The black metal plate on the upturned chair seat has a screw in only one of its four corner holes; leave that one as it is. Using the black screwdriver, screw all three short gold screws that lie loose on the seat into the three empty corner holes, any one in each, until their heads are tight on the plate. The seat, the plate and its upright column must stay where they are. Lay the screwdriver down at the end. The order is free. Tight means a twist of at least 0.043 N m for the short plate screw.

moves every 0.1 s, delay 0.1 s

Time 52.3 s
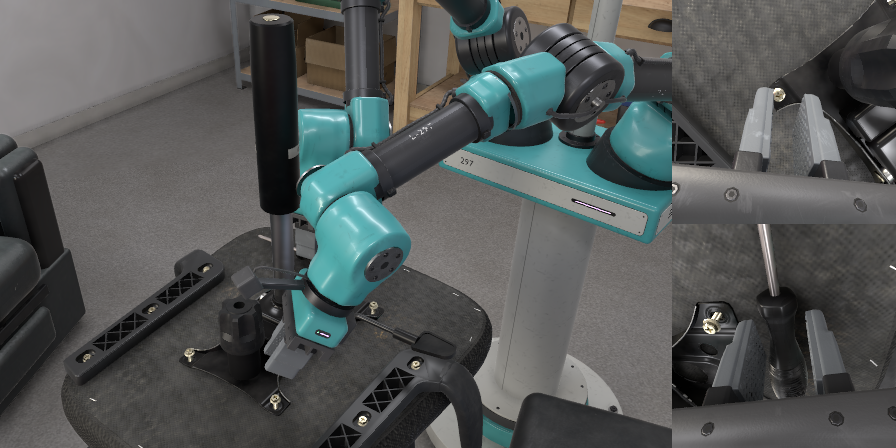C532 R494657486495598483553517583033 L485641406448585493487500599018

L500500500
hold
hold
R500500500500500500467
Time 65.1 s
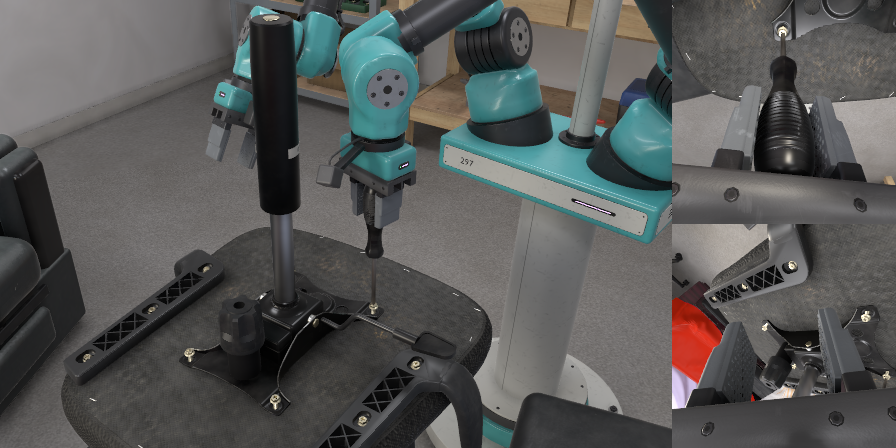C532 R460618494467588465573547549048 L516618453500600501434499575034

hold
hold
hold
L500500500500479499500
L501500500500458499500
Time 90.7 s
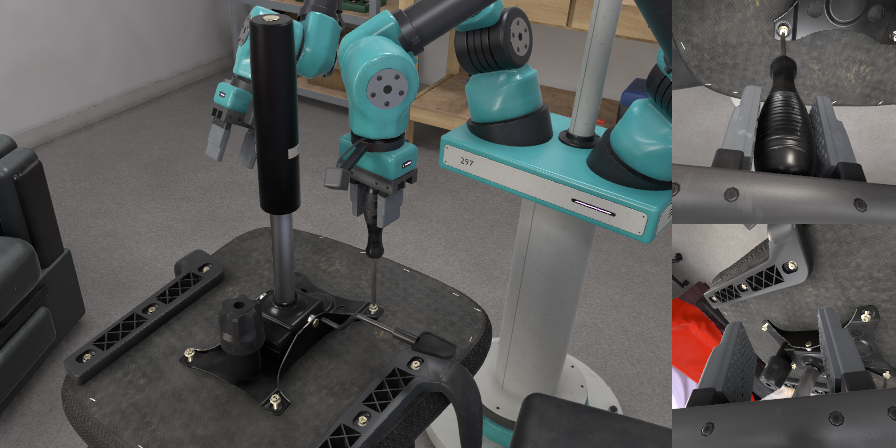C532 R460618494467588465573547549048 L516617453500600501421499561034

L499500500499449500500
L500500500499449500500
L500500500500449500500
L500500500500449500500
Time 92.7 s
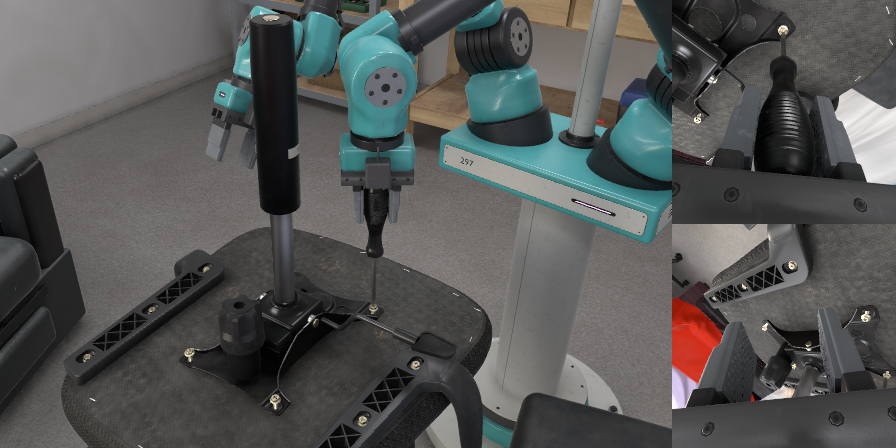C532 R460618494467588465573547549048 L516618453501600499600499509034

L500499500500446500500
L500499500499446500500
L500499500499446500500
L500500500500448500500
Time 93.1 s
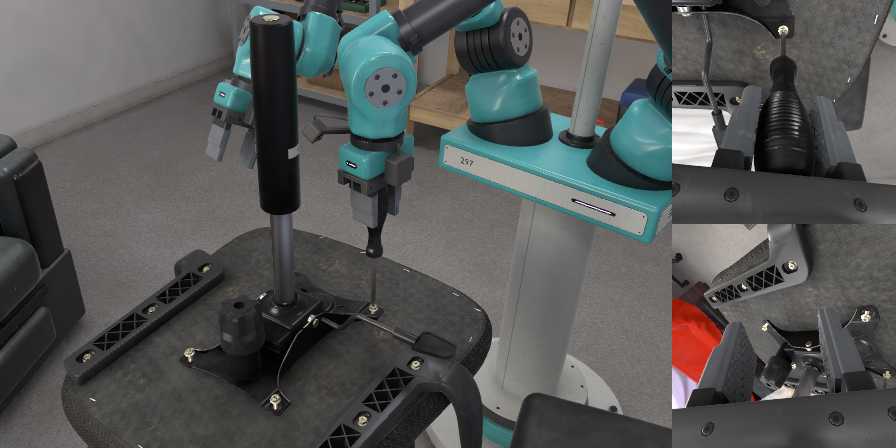C532 R460618494467588465573547549048 L516618453501600500562499578034

L500502500500465500500
L500505500500486500500
L500504500
L500502500
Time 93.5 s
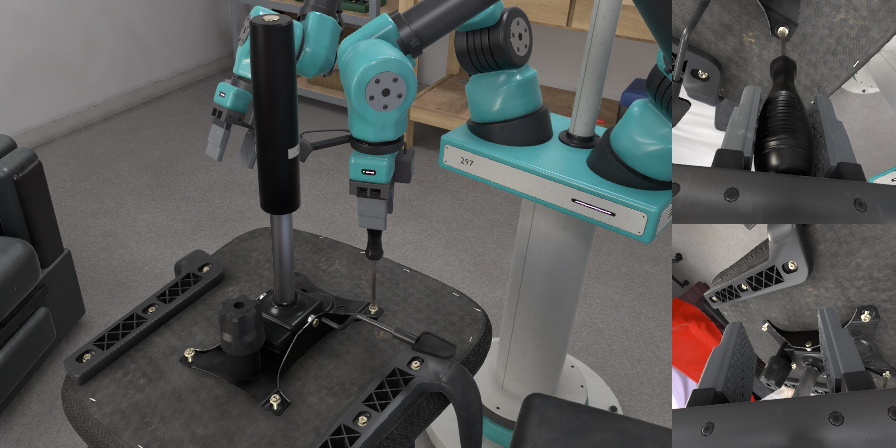C532 R460618494467588465573547549048 L516619453501600501525499597034

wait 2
L500502500500522500500
L500502500500545500500
L500502500500554500500
L500502500500554500500
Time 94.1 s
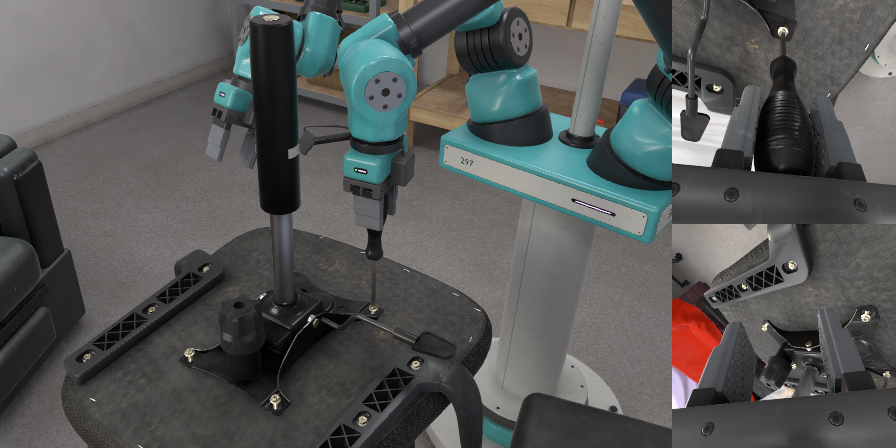C532 R460618494467588465573547549048 L516619453501600501554499584034

L500502500500555500500
L500502499500556500500
L500502499500555500500
L500502500500555500500
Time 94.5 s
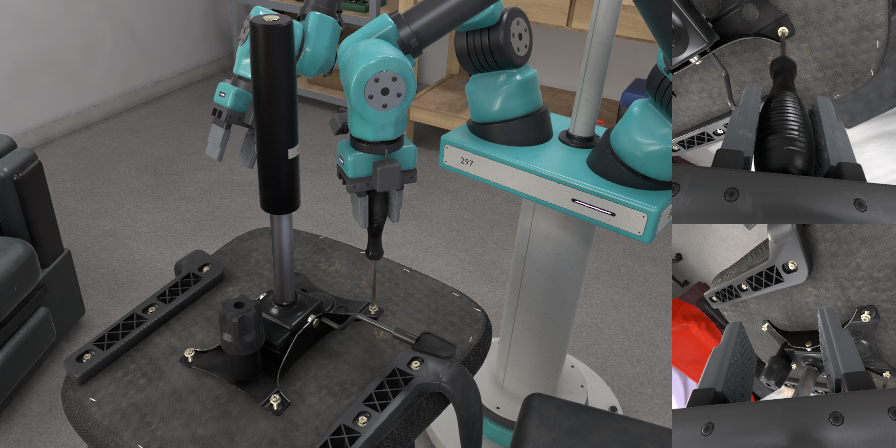C532 R460618494467588465573547549048 L516619453501600500598499520034

L500502500500555500500
L500502500500555500500
L500502500500556500500
L500502500500555500500
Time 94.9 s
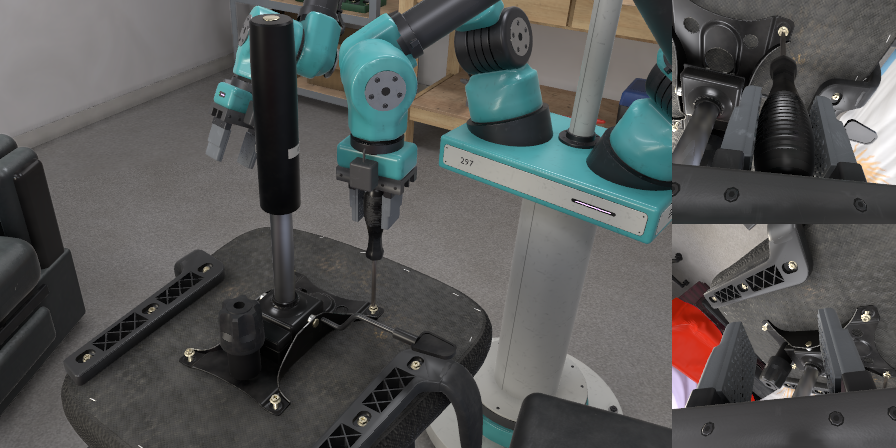C532 R460618494467588465573547549048 L516619453500600499583499444034

L500502500500552500500
L500502500500552500500
L500502500500553500500
L500502500500553500500
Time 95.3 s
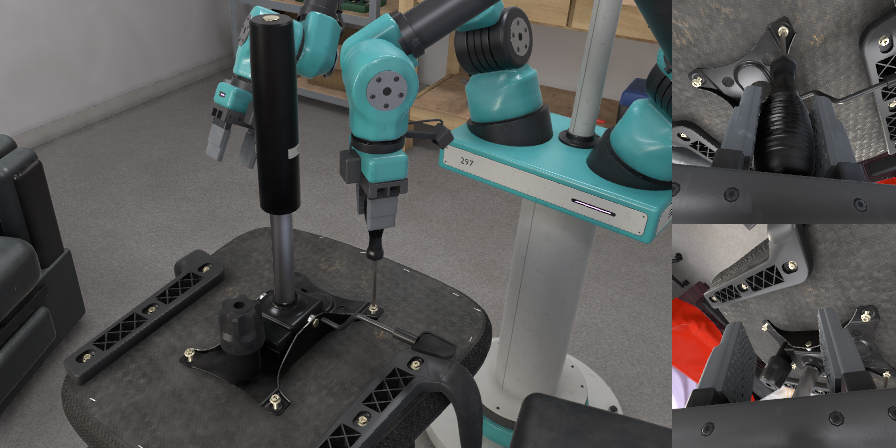C532 R460618494467588465573547549048 L516619453500600499518499402034

L500502500500553500500
L500502500500553500500
L500502500500553500500
L500502500500552500500
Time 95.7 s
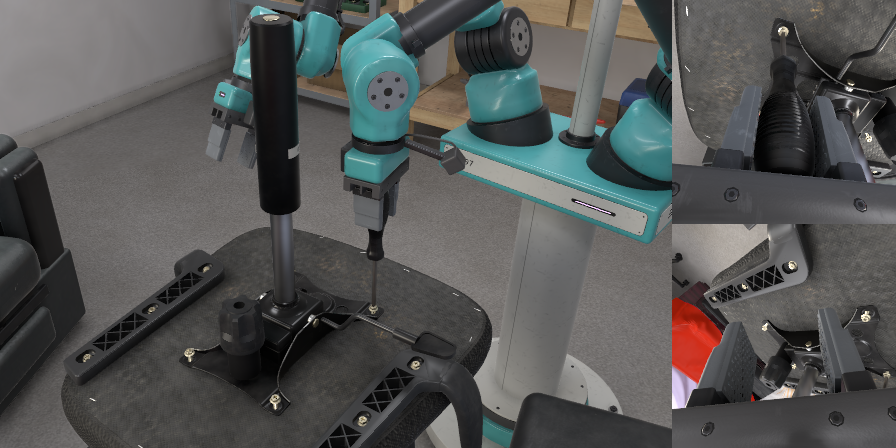C532 R460618494467588465573547549048 L516619453499600500444499417034

L500502500500552500500
L500502500500553500500
L500502500500553501500
L500502500500552501500
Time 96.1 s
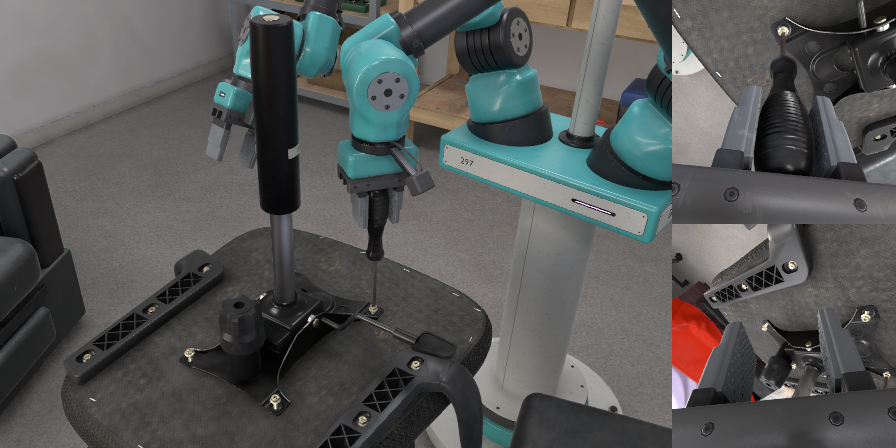C532 R460618494467588465573547549048 L516619453499600501402500479034

L500502500500552500500
L500502500500552500500
L500501500500550500500
L500499500500534500500
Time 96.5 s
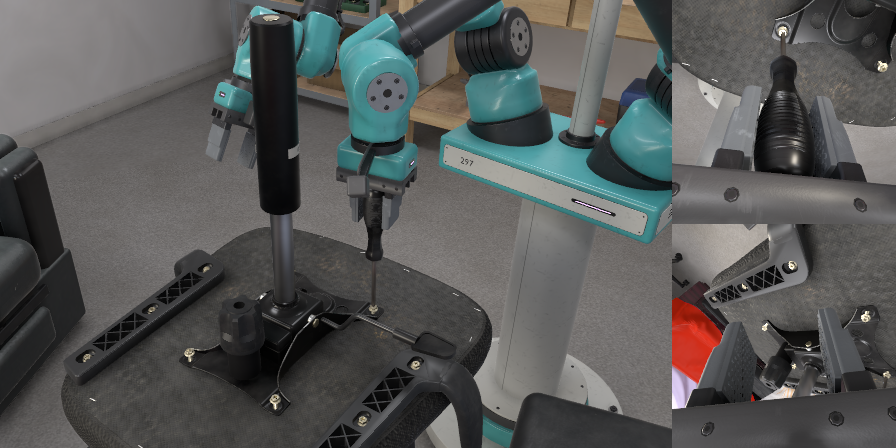C532 R460618494467588465573547549048 L516619453500600501415499553034

L500496500500511500500
L500495499500483500500
L500497500500461500500
L500499500500451500500
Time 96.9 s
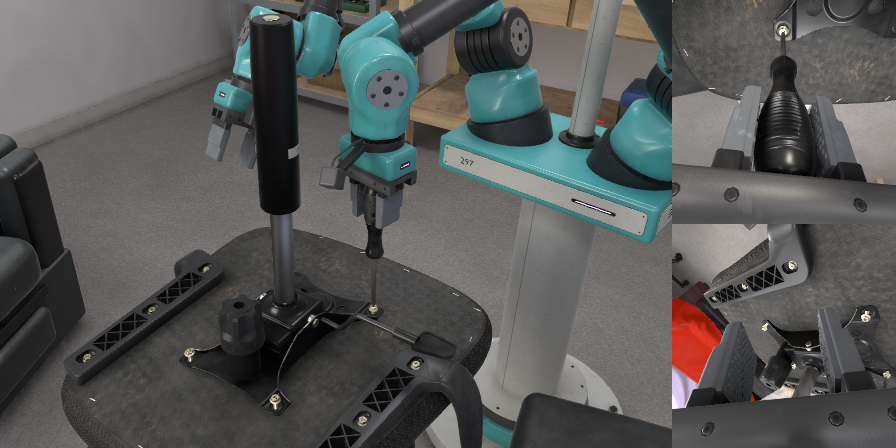C532 R460618494467588465573547549048 L516618453500600501426499567034

L500500500499450500500
L500500500499450500500
L500500500500448500500
L500500500500449500500
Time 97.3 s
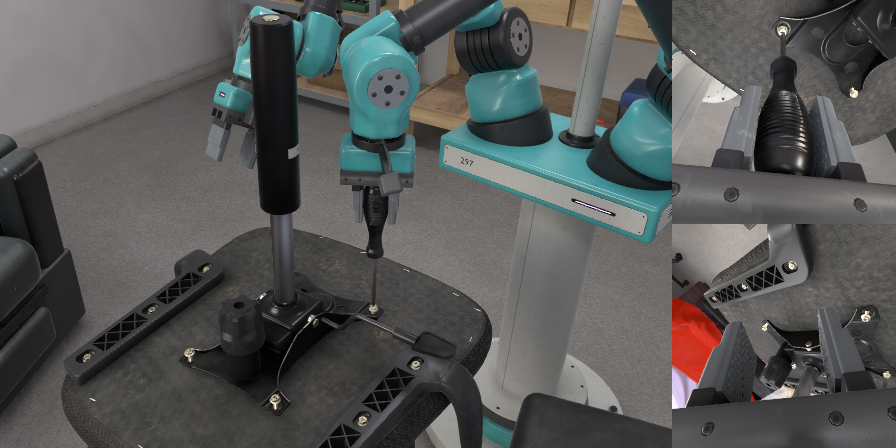C532 R460618494467588465573547549048 L516618453499600500400499499034

L500500500500449500500
L500499500500449500500
L500500500500449500500
L500500500499449500500
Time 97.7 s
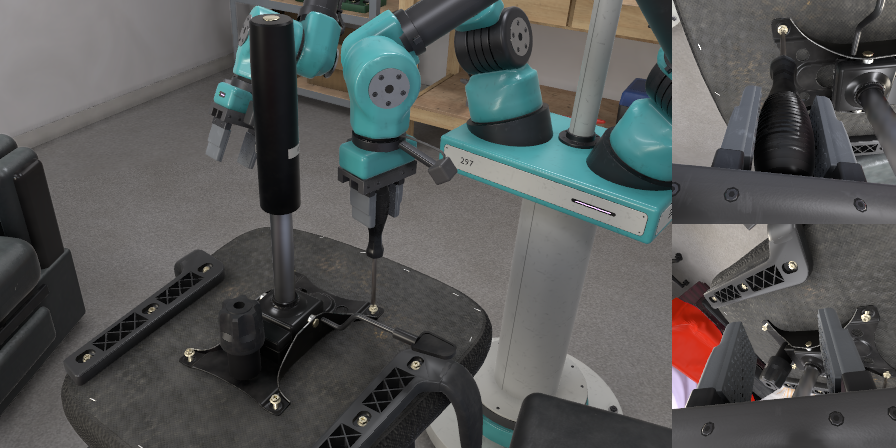C532 R460618494467588465573547549048 L516618453499600500429499429034

L500500500499450500500
L500499500500449500500
L500499500500449500500
L500500500500448500500
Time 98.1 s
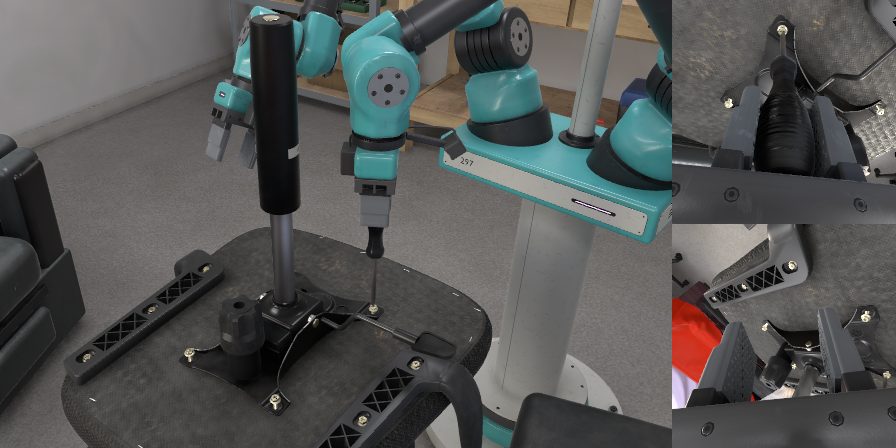C532 R460618494467588465573547549048 L516618453499600499497499400034

L500500500500448500500
L500500500500447500500
L500500500500447500500
L500500500500446500500
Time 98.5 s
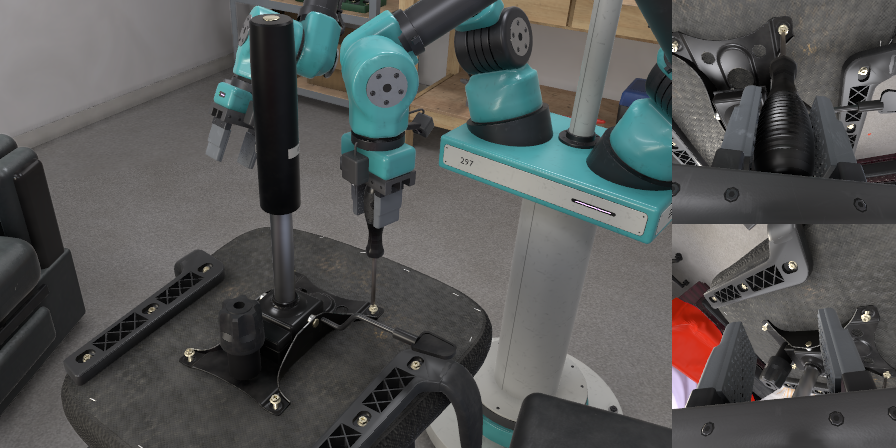C532 R460618494467588465573547549048 L516618453500600499568499427034

L500499500500447500500
L500499500499446500500
L500500500499446500500
L500500500500446500500
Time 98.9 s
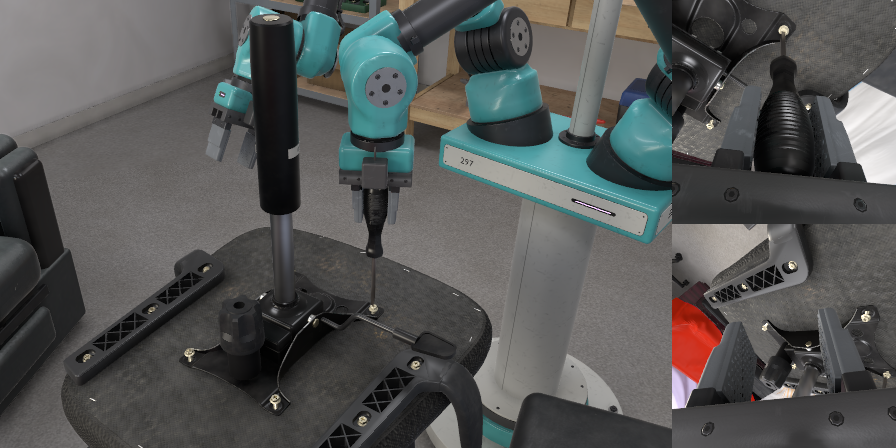C532 R460618494467588465573547549048 L516618453501600499600499499034

L500500500500447500500
L500500500500447500500
L500499500500446500500
L500499500499449500500
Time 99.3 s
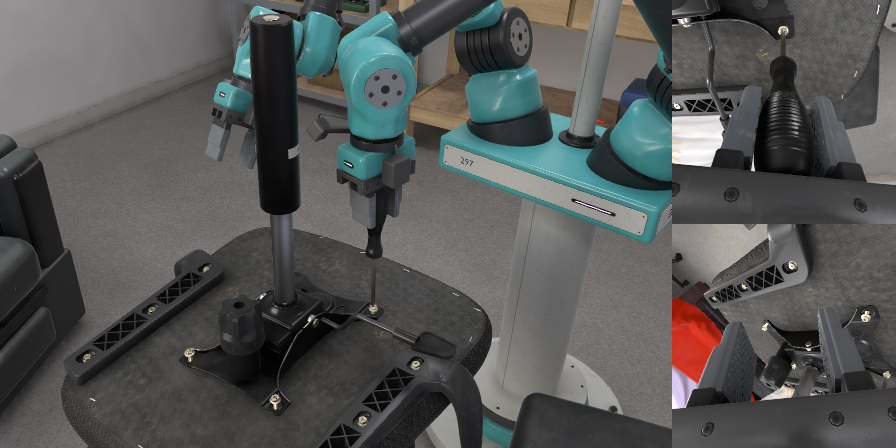C532 R460618494467588465573547549048 L516618453501600500569499572034

L500502500499465500500
L500505500500485500500
L500505500
L500502500
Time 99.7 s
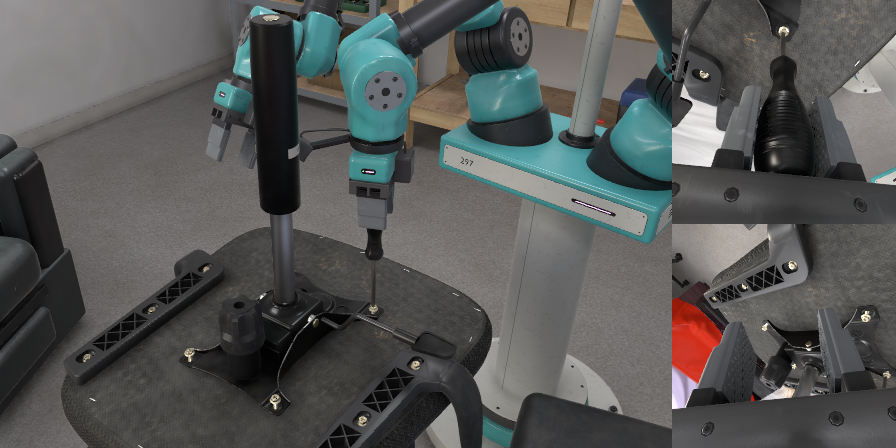C532 R460618494467588465573547549048 L516619453501600501525499597034

hold
hold
L500502500500522500500
L500502500500545500500
L500502500500554500500
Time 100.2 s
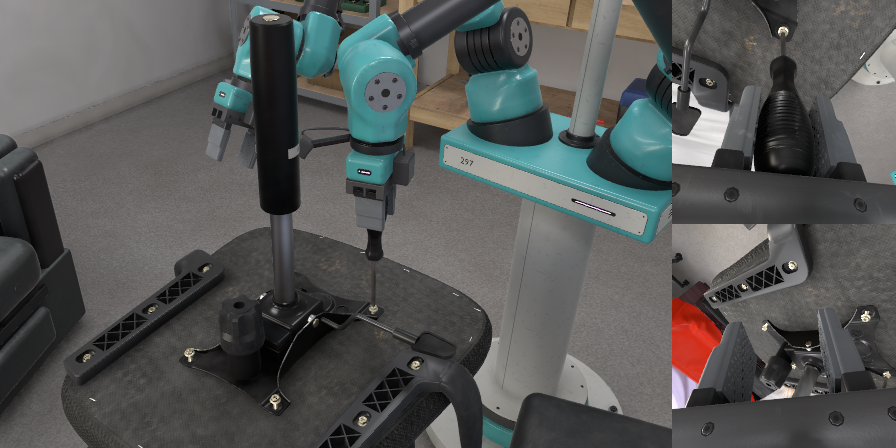C532 R460618494467588465573547549048 L516619453501600501545499589034

L500502500500555500500
L500502500500556500500
L500502499500555500500
L500502499500556500500
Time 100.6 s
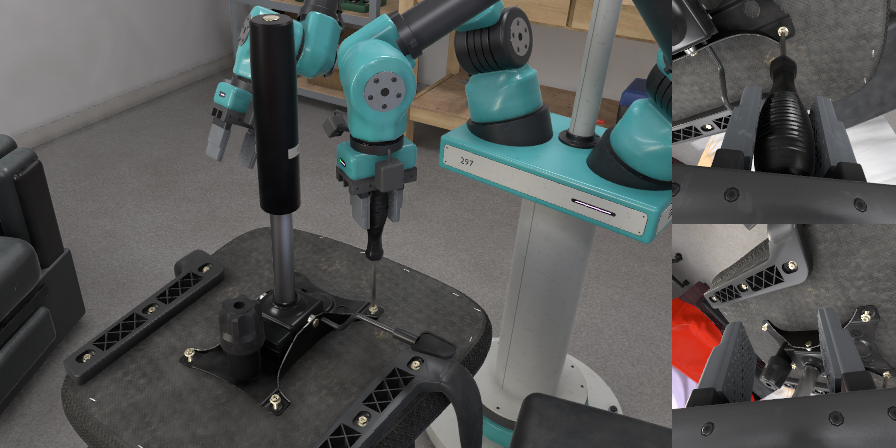C532 R460618494467588465573547549048 L516619453501600500596499529034

L500502500500555500500
L500502500500555500500
L500502500500555500500
L500502500500555500500
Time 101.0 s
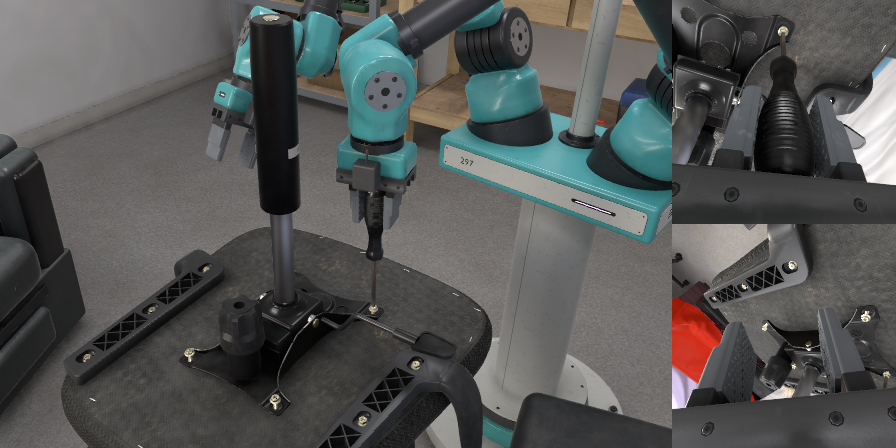C532 R460618494467588465573547549048 L516619453501600499588499452034

L500502500500554500500
L500502500500554500500
L500502500500553500500
L500502500500553500500
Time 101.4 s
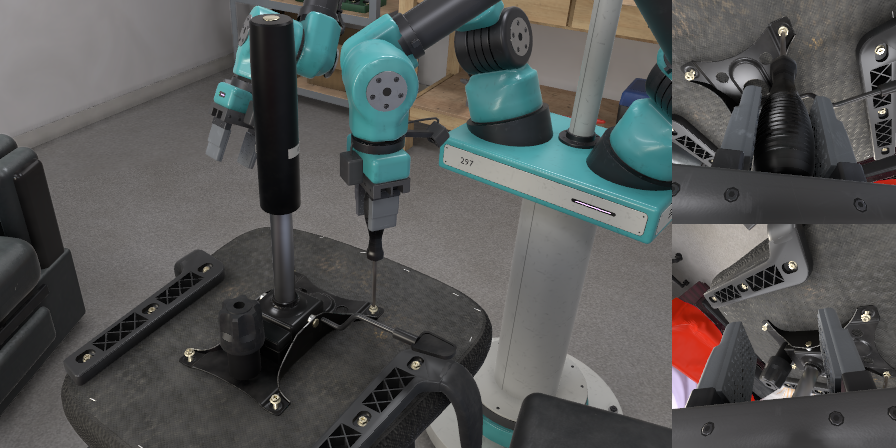C532 R460618494467588465573547549048 L516619453500600499528499404034

L500502499500553500500
L500502499500552500500
L500502500500553500500
L500502500500553500500
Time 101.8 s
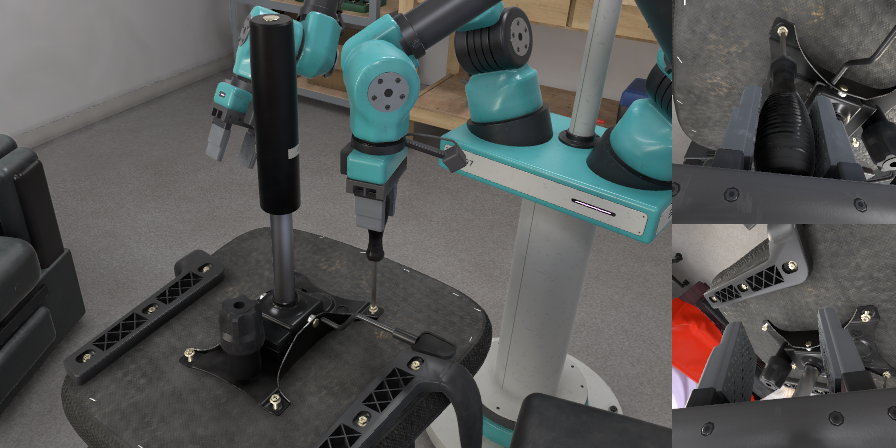C532 R460618494467588465573547549048 L516619453499600500452499412034

L500502500500552500500
L500502500500553500500
L500502500500552500500
L500502500500553500500
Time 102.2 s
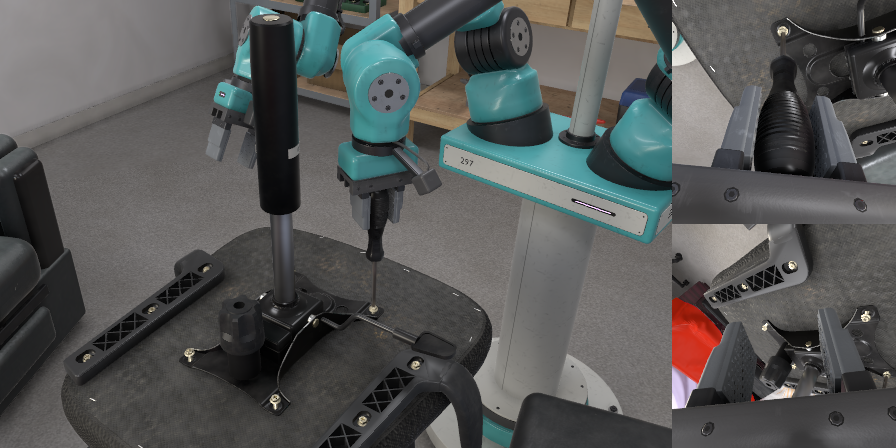C532 R460618494467588465573547549048 L516619453499600501405499470034

L500502500500553500500
L500502500500553500500
L500502500500553500500
L501501500500551500500
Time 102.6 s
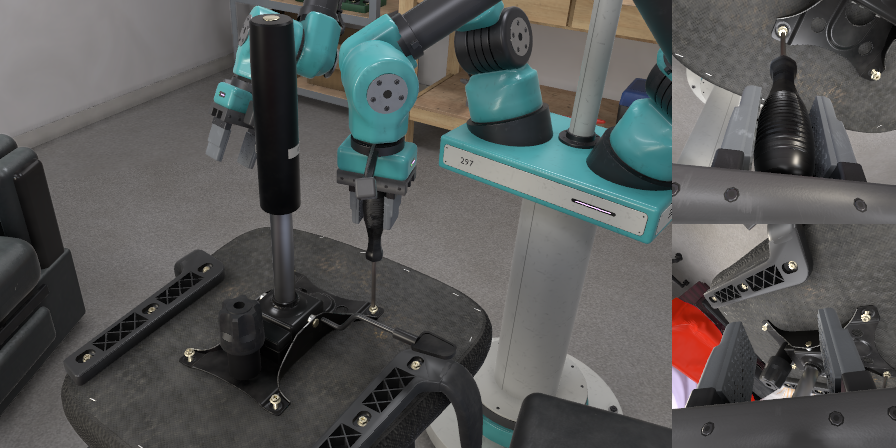C532 R460618494467588465573547549048 L516619453500600501410499544034

L501499500500534500500
L500496500500511500500
L500495500500483500500
L500497500500461500500
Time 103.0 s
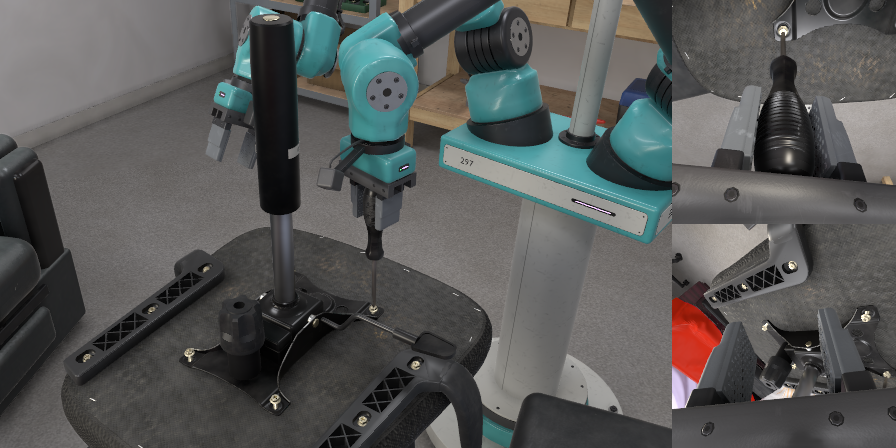C532 R460618494467588465573547549048 L516618453500600501431499572034

L500499499499451500500
L499500500499449500500
L500500500500448500500
L500500500500449500500
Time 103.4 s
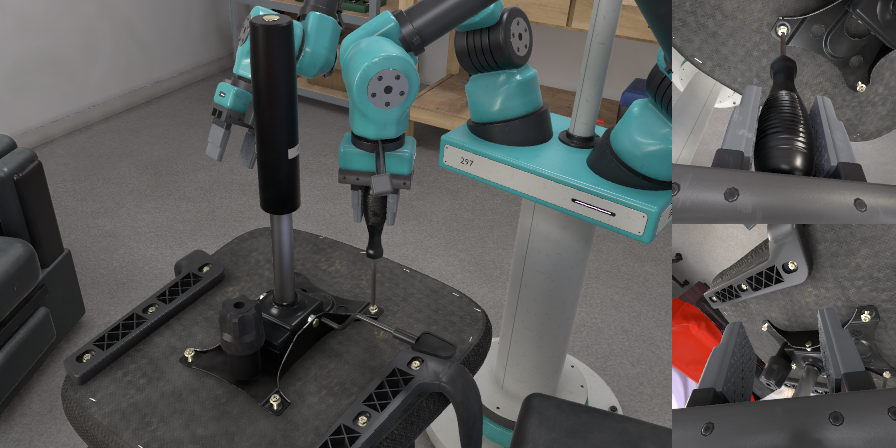C532 R460618494467588465573547549048 L516618453499600501400499508034

L500500500500450500500
L500500500499449500500
L500499500499448500500
L500499500500449500500
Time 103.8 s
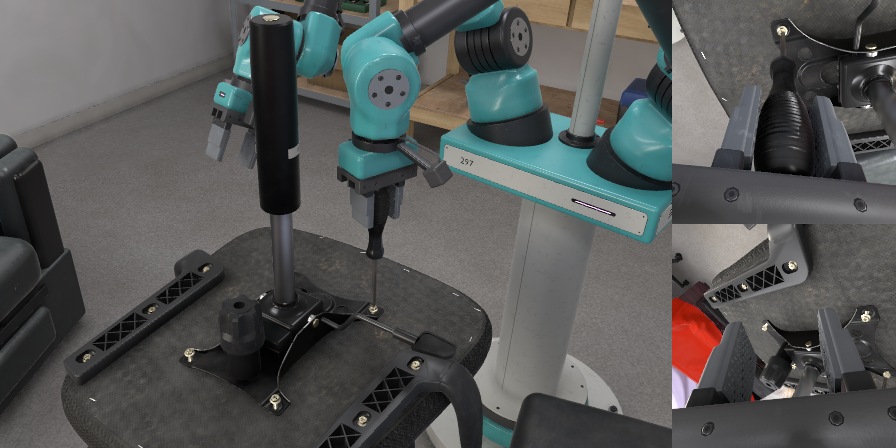C532 R460618494467588465573547549048 L516618453499600500422499437034

L500500500500448500500
L500500500500449500500
L500500500500449500500
L500500500500448500500
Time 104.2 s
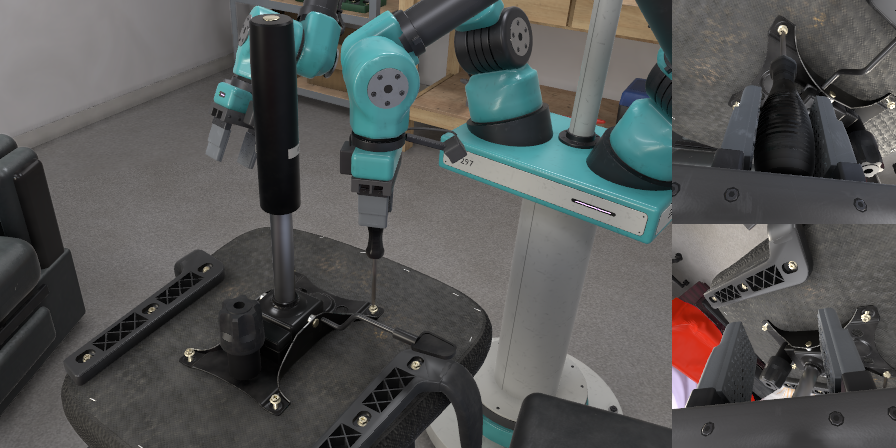C532 R460618494467588465573547549048 L516618453499600499489499401034

L500500500500449500500
L500499500499449500500
L500500500499448500500
L500500500500447500500
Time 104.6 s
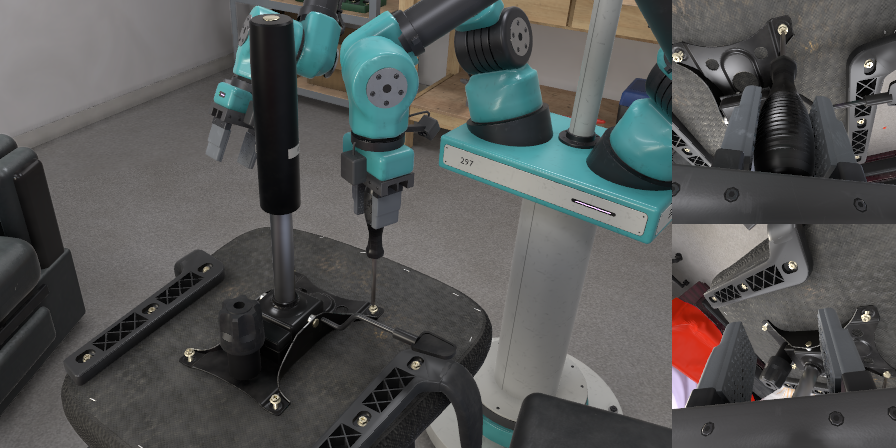C532 R460618494467588465573547549048 L516618453500600499561499421034

L500500500500447500500
L500499500500446500500
L500499500500446500500
L501500500500447500500
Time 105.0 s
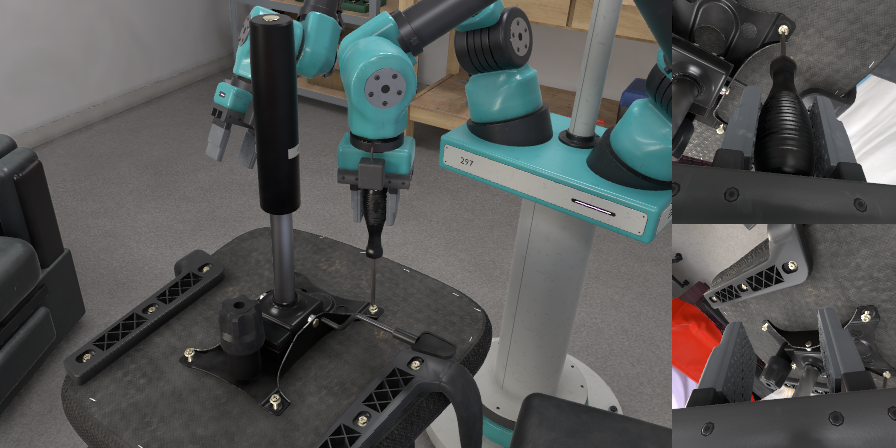C532 R460618494467588465573547549048 L516618453501600499599499489034

L500500500499446500500
L500500500499447500500
L500500500500446500500
L500499500500446500500
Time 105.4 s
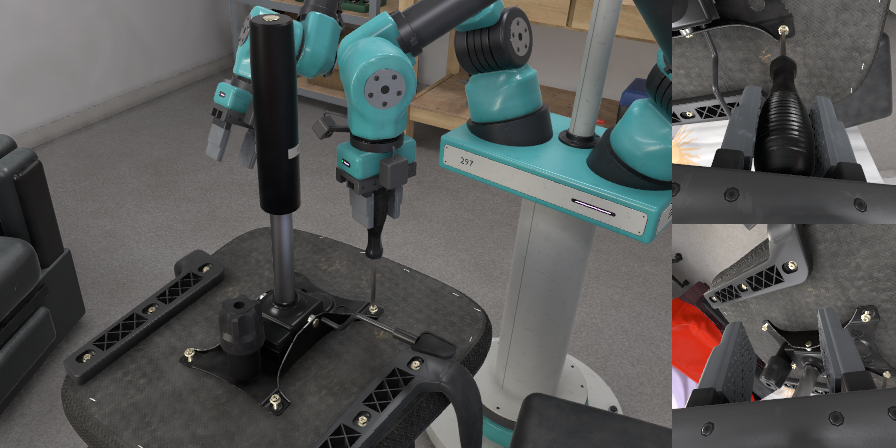C532 R460618494467588465573547549048 L516618453501600500577499564034

L500499500499448500500
L500502500499464500500
L500505500
L500505500
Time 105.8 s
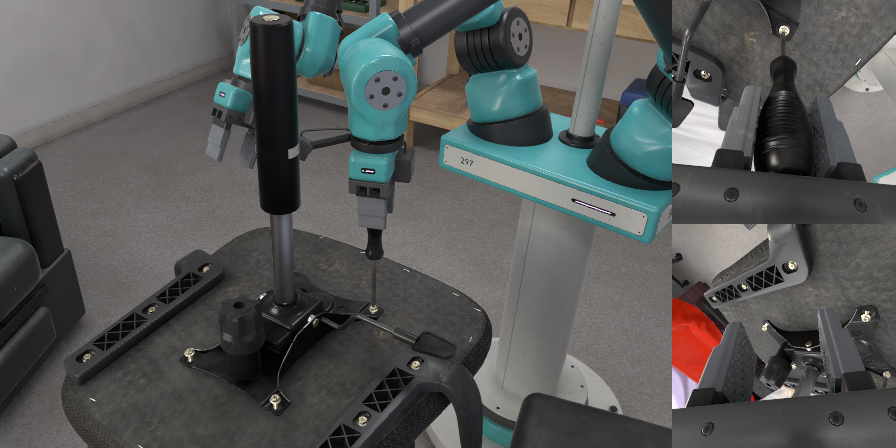C532 R460618494467588465573547549048 L516619453501600500525499597034

L500502500500500500500
hold
hold
L500502500500522500500
L500502500500545500500
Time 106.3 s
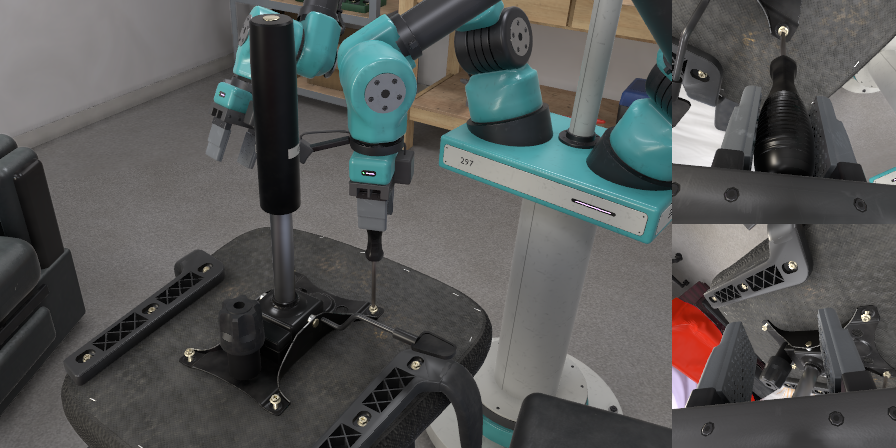C532 R460618494467588465573547549048 L516619453501600501528499596034

L500502500500554500500
L500502500500555500500
L500502500501555500500
L500502500501555500500
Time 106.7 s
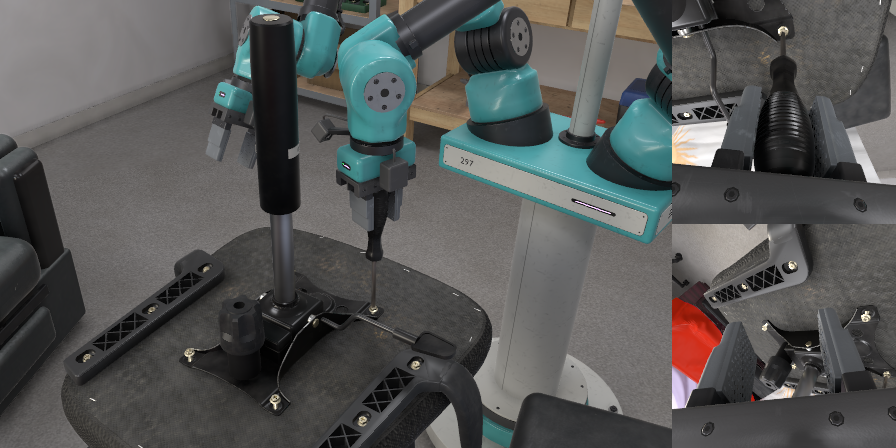C532 R460618494467588465573547549048 L516619453501600500587499548034

L500502500500556500500
L500502500500555500500
L500502500501554500500
L500502500501555500500
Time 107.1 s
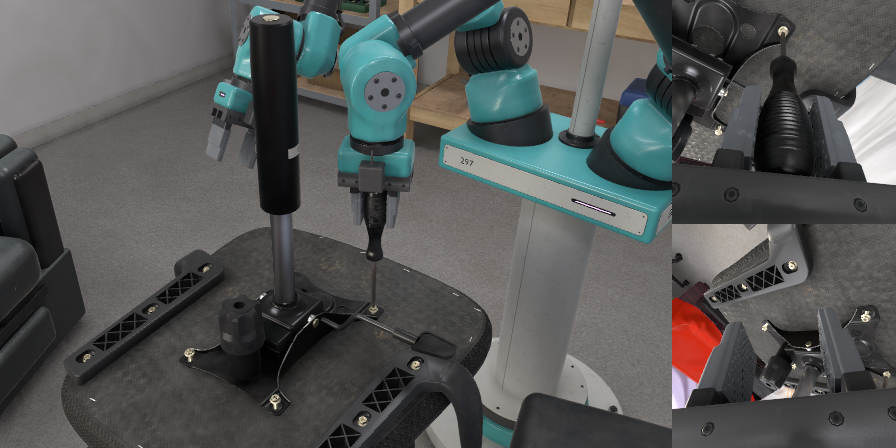C532 R460618494467588465573547549048 L516619453501600499595499470034

L500502500500555500500
L500502500500554500500
L500502500500554500500
L500502500500552500500
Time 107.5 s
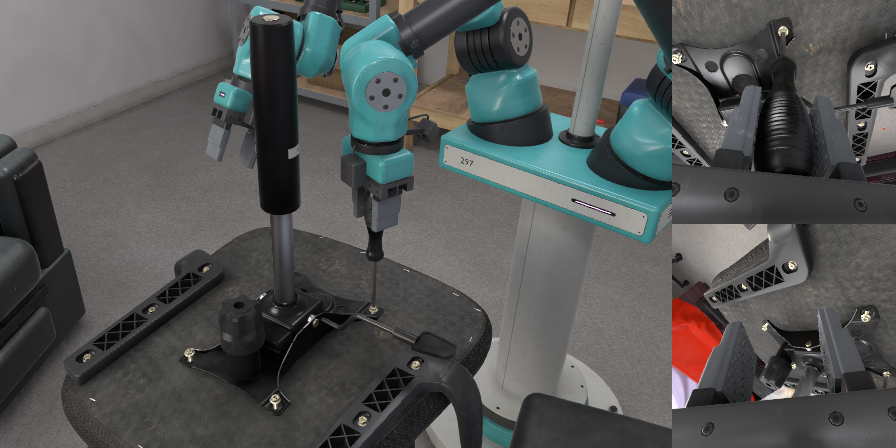C532 R460618494467588465573547549048 L516619453500600499546499411034

L500502500500553500500
L500502500500552500500
L500502500500553500500
L500502500500553500500
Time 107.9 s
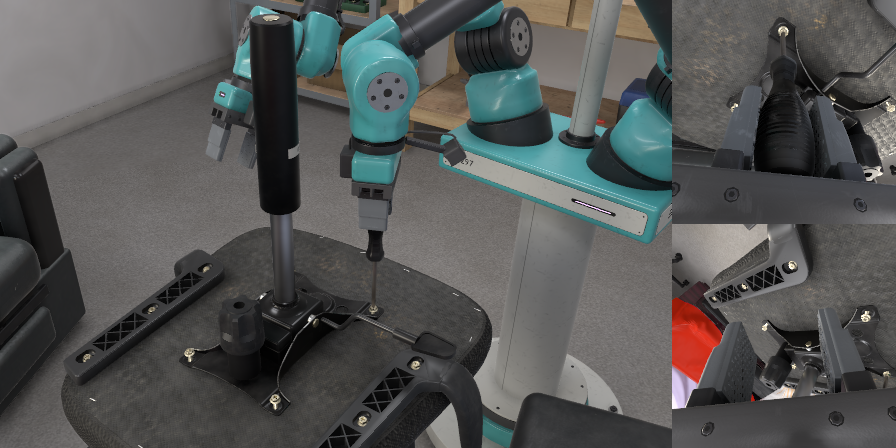C532 R460618494467588465573547549048 L516619453499600499471499404034

L500502499500553500500
L500502500500553500500
L500502500500553500500
L500502500500553500500
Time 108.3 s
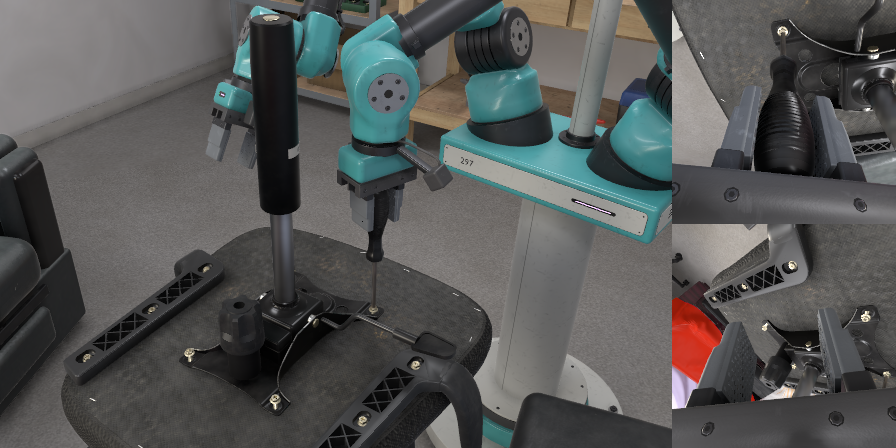C532 R460618494467588465573547549048 L516619453499600500412499452034

L500502500501552500500
L500502500500553500500
L500502500500553500500
L500502500500553500500
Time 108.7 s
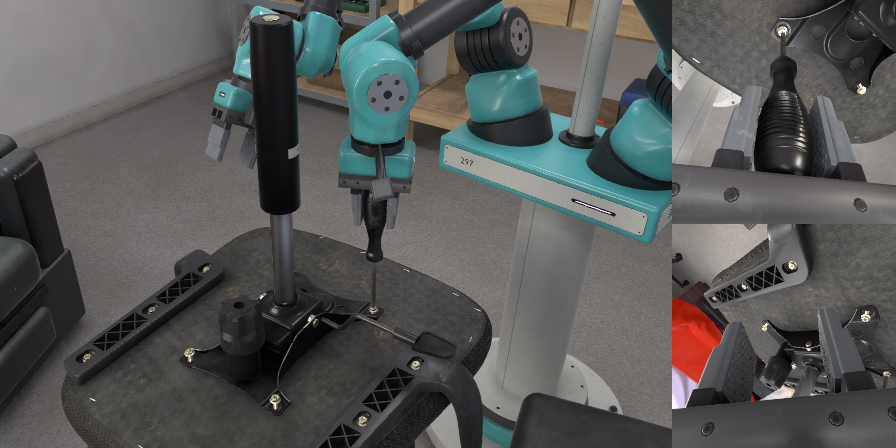C532 R460618494467588465573547549048 L516619453500600501404499526034

L501501500500551500500
L501499500500533500500
L500496499500511500500
L500495500500483500500
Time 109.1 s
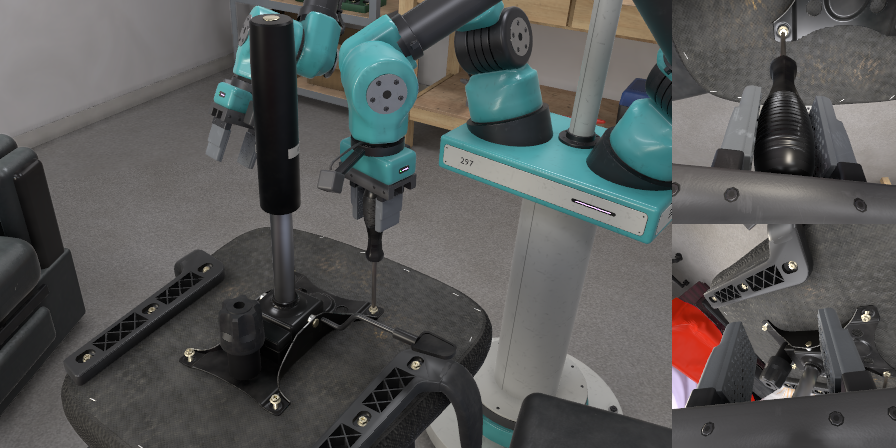C532 R460618494467588465573547549048 L516619453500600501434499575034

L500497500500461500500
L500499500499451500500
L500500500499450500500
L500500500500449500500
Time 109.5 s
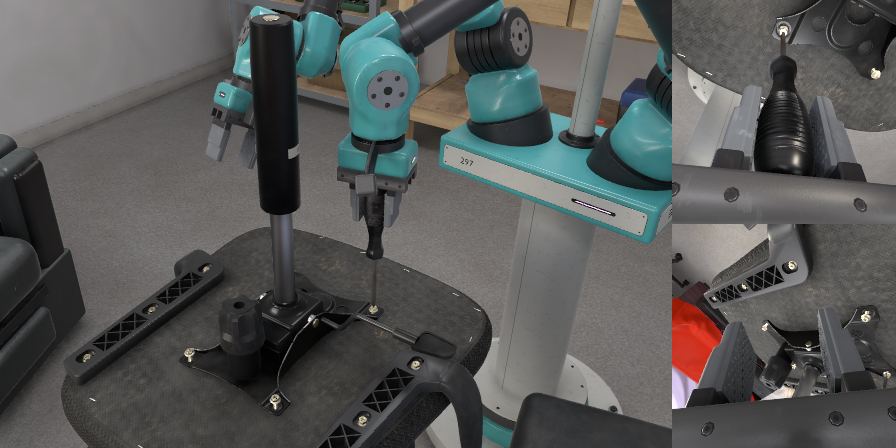C532 R460618494467588465573547549048 L516618453500600501404499527034

L500500500500449500500
L500500500500449500500
L500500500499448500500
L500500500499449500500
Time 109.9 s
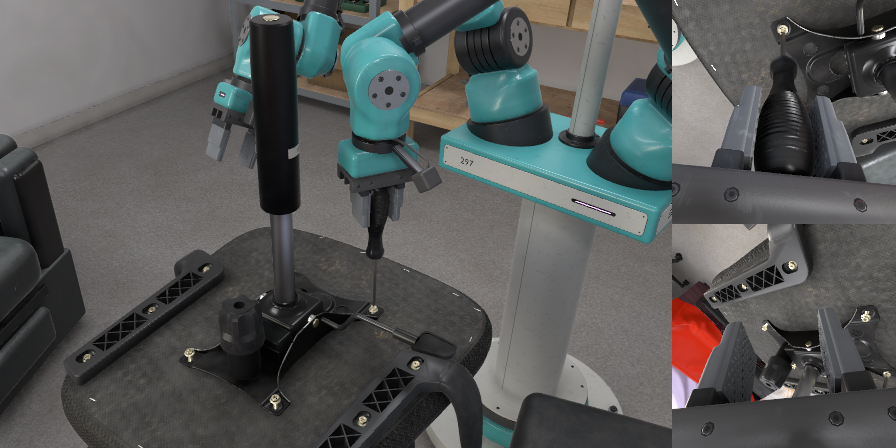C532 R460618494467588465573547549048 L516618453499600500412499453034

L500499500500449500500
L500499500500449500500
L500500500500449500500
L500500500500449500500
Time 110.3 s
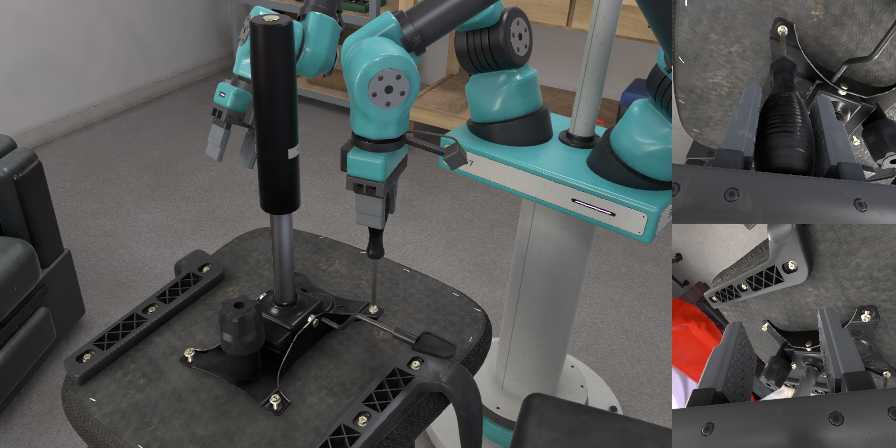C532 R460618494467588465573547549048 L516618453499600499470499405034

L500500500500449500500
L500500500499449500500
L500500500499448500500
L500499500500448500500
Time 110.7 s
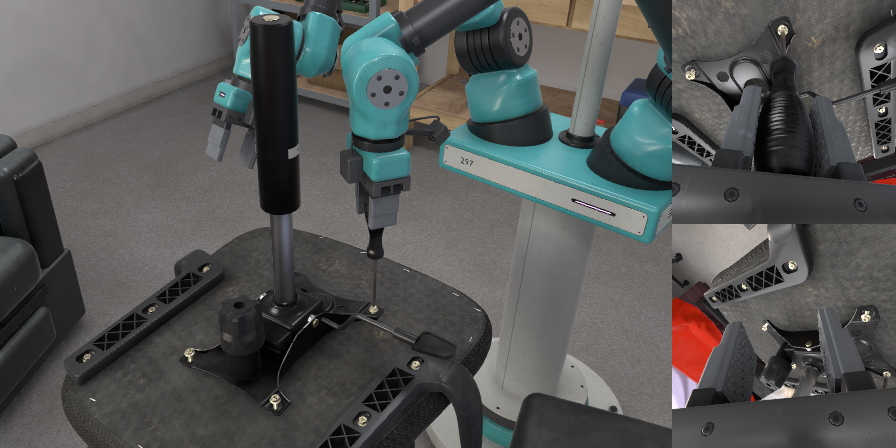C532 R460618494467588465573547549048 L516618453500600499545499411034

L500499500500447500500
L500500500500447500500
L500500500500447500500
L500500500500446500500
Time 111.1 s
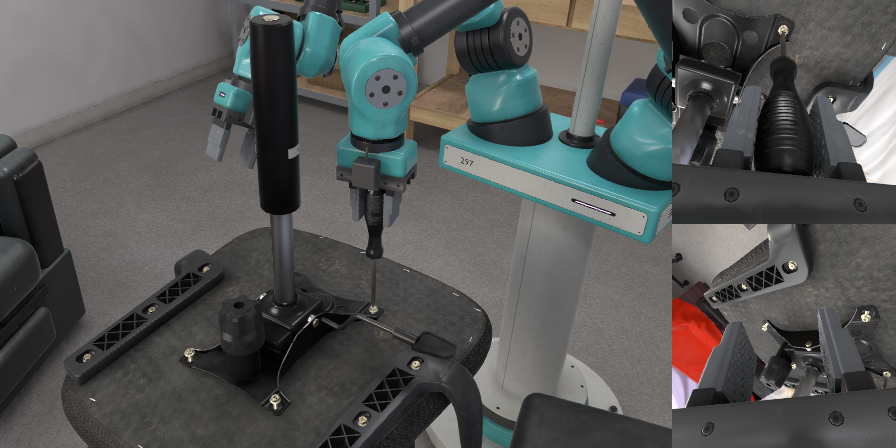C532 R460618494467588465573547549048 L516618453501600499595499470034

L500500500499447500500
L500500500499447500500
L500499500500447500500
L500499500500446500500
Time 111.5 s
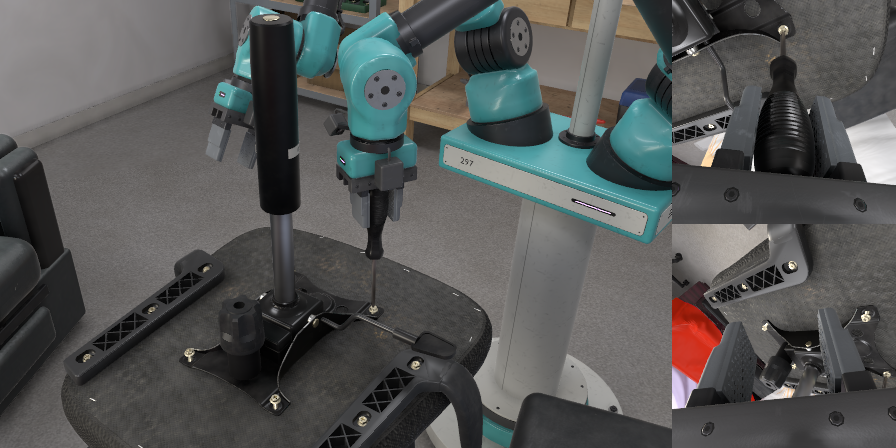C532 R460618494467588465573547549048 L516618453501600500588499547034

L500500500500446500500
L500500500499448500500
L500502500499464500500
L500504500
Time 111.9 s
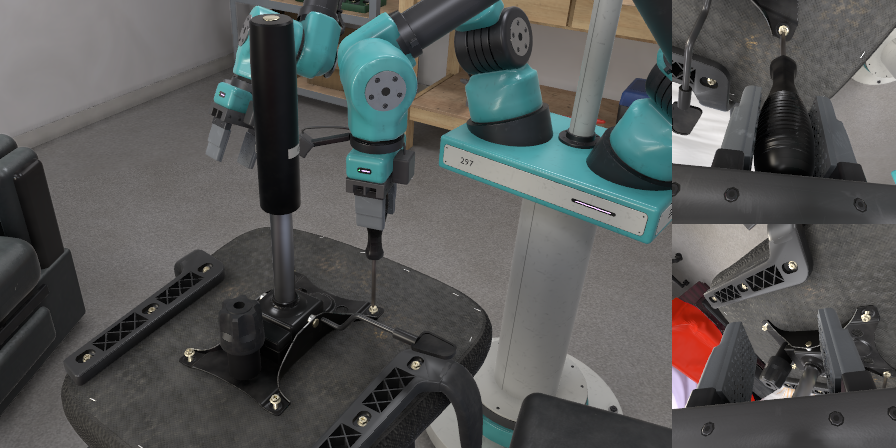C532 R460618494467588465573547549048 L516618453501600500530499595034

L500504500500497500500
L500502500
hold
hold
L500502500500523500500
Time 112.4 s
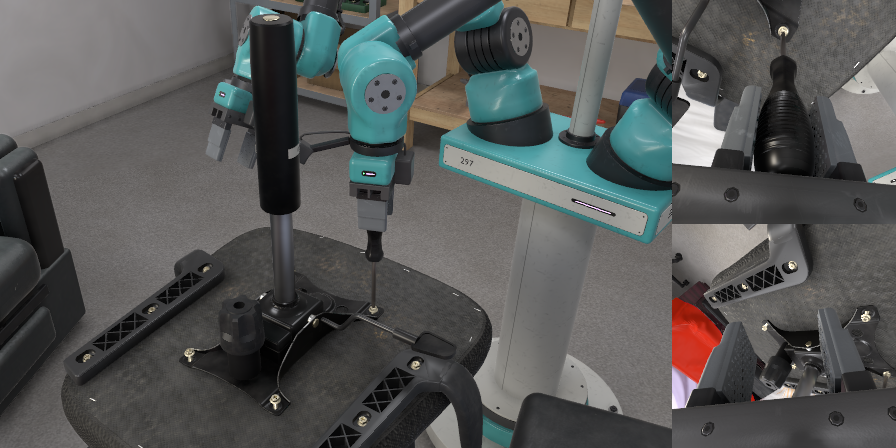C532 R460618494467588465573547549048 L516619453501600501524499597034

L500502500500545500500
L500502500500554500500
L500502500500555500500
L500502499500555500500
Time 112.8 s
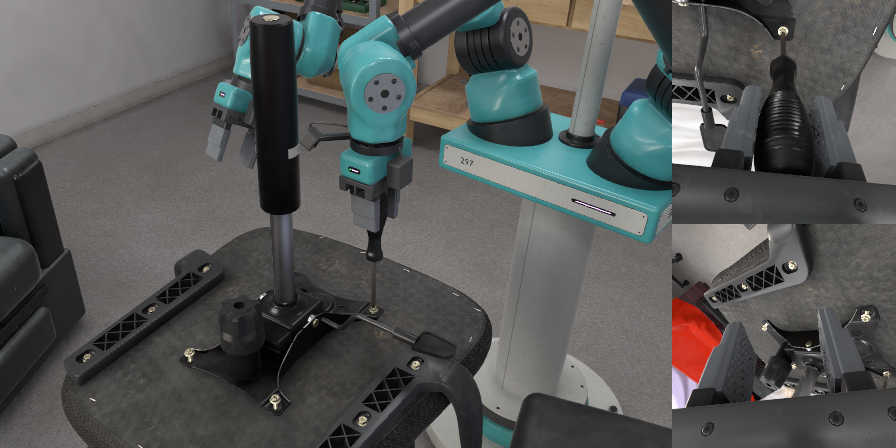C532 R460618494467588465573547549048 L516619453501600500569499572034

L500502499500555500500
L500502499500555500500
L500502500500556500500
L500502500500555500500
